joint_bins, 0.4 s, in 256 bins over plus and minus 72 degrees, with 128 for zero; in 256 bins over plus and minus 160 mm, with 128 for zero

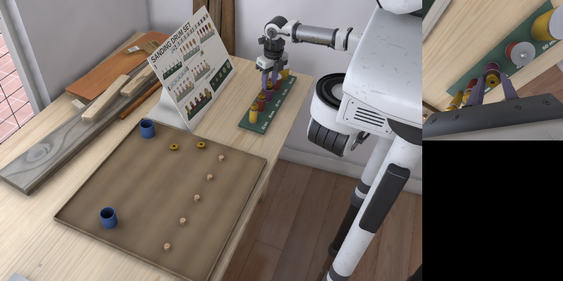R joints 103 94 -99 96 -87 81 20, 544 -436 91, 0 0 -100, -45 -89 0, 35. Torso joints 622. Base. Camera 195 713 952, 32 -63 -70, -89 -46 1

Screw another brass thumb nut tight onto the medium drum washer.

128 128 128 129 127 128 38 80 128 128 128 128
